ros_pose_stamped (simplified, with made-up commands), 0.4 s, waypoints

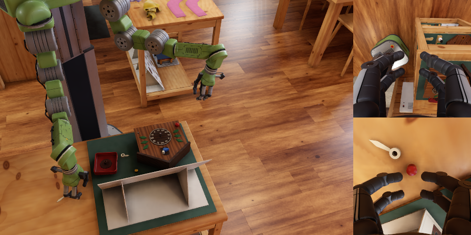R 487 -406 22, 4 3 -100, -49 87 0, 29, tips 18 -22 130, 18 23 130, -18 22 131, -18 -22 131. L 550 309 144, -14 -21 -97, 85 -52 -1, 27, tips 18 21 146, 18 -22 146, -18 -22 146, -18 22 146. Base. Camera 1287 -716 1277, -45 53 -72, 74 68 3
right_pose: {position: {x: 0.4871, y: -0.4056, z: 0.0224}, orientation: {x: -0.252, y: 0.967, z: 0.007, w: 0.023}}
right_gripper: {position: 0.0288}
right_thumb: {thumb_x: 0.0185, thumb_y: -0.0223, thumb_z: 0.1304}
right_index: {index_x: 0.0184, index_y: 0.0225, index_z: 0.1305}
right_middle: {middle_x: -0.0184, middle_y: 0.0220, middle_z: 0.1307}
right_ring: {ring_x: -0.0184, ring_y: -0.0224, ring_z: 0.1308}
left_pose: {position: {x: 0.5504, y: 0.3094, z: 0.1436}, orientation: {x: 0.865, y: 0.486, z: -0.111, w: 0.059}}
left_gripper: {position: 0.0274}
left_thumb: {thumb_x: 0.0179, thumb_y: 0.0214, thumb_z: 0.1465}
left_index: {index_x: 0.0184, index_y: -0.0220, index_z: 0.1464}
left_middle: {middle_x: -0.0184, middle_y: -0.0220, middle_z: 0.1462}
left_ring: {ring_x: -0.0184, ring_y: 0.0221, ring_z: 0.1464}
base: {forward: 0.0000, left: 0.0000, turn_left: 0.000}

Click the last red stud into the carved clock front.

right_pose: {position: {x: 0.4860, y: -0.4058, z: 0.0076}, orientation: {x: -0.252, y: 0.968, z: 0.007, w: 0.023}}
right_gripper: {position: 0.0285}
right_thumb: {thumb_x: 0.0185, thumb_y: -0.0218, thumb_z: 0.1303}
right_index: {index_x: 0.0184, index_y: 0.0228, index_z: 0.1310}
right_middle: {middle_x: -0.0184, middle_y: 0.0223, middle_z: 0.1308}
right_ring: {ring_x: -0.0184, ring_y: -0.0227, ring_z: 0.1310}
left_gripper: {position: 0.0271}
left_thumb: {thumb_x: 0.0181, thumb_y: 0.0212, thumb_z: 0.1458}
left_index: {index_x: 0.0184, index_y: -0.0213, index_z: 0.1463}
left_middle: {middle_x: -0.0184, middle_y: -0.0217, middle_z: 0.1460}
left_ring: {ring_x: -0.0184, ring_y: 0.0213, ring_z: 0.1461}
base: {forward: 0.0001, left: -0.0001, turn_left: 0.000}
